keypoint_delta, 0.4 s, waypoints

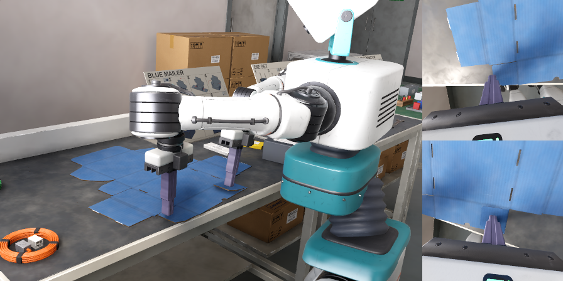R 92 530 1260, -11 98 -14, 58 17 80, 0. L -75 518 1028, 0 100 1, 59 -1 81, 0. Base. Camera 1350, 2 30 95, 100 -7 0

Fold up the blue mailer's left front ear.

R500509499497499496502501503 L495522494494501492494500492 B499500500
